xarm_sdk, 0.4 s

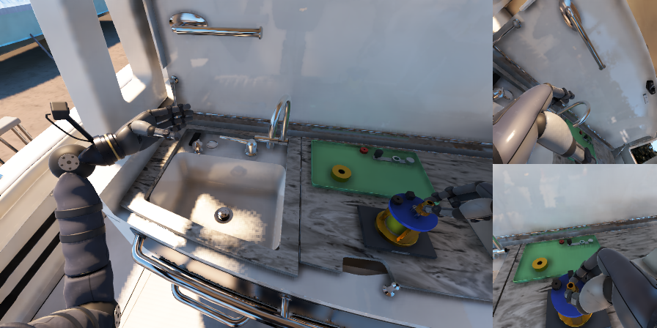R 434 -339 157, 34 55 -76, 87 -49 3, 3, tips 15 33 124, 16 57 125, 7 45 63, -10 43 56, -22 41 51. L 519 204 256, 14 -99 7, -99 -13 7, 96, tips 15 12 123, 21 -106 124, 4 -106 125, -13 -107 122, -28 -104 102. Base. Camera 130 10 542, 69 9 -72, 12 -99 0
right.set_servo_cartesian([433.9, -338.7, 157.3, 177.5, -40.2, 62.0])
right.set_gripper_position(24)
right.move_thumb(15.2, 33.2, 123.7)
right.move_index(15.9, 57.0, 125.1)
right.move_middle(6.7, 44.7, 63.3)
right.move_ring(-9.8, 43.0, 55.8)
right.move_little(-21.8, 41.4, 50.6)
left.set_servo_cartesian([519.4, 203.8, 256.5, 46.4, -84.1, 51.5])
left.set_gripper_position(850)
left.move_thumb(15.0, 12.0, 123.1)
left.move_index(21.1, -105.6, 124.2)
left.move_middle(4.0, -106.2, 125.3)
left.move_ring(-12.6, -106.9, 121.5)
left.move_little(-28.1, -104.4, 102.2)
base.move(0.0, 0.0, 0.0)

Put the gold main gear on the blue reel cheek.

right.set_servo_cartesian([433.8, -338.9, 133.3, 177.6, -40.1, 61.9])
right.set_gripper_position(0)
right.move_thumb(16.3, 45.9, 119.9)
right.move_index(17.9, 44.2, 120.3)
right.move_middle(6.7, 44.9, 63.8)
right.move_ring(-10.1, 42.5, 56.0)
right.move_little(-21.5, 41.4, 50.5)
left.set_servo_cartesian([519.6, 203.6, 256.4, 46.4, -84.1, 51.5])
